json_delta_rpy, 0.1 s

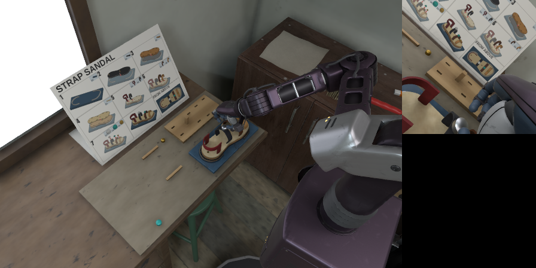R 402 -306 113, 0 0 -100, 99 -16 0, 13, tips 14 21 90, 14 58 91, 5 37 62, -9 34 54, -18 34 49. Base. Camera 137 290 960, 30 -50 -81, -84 -54 3

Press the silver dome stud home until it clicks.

{"arm": {"position": {"x": 3.2, "y": -0.6, "z": -0.4}}}
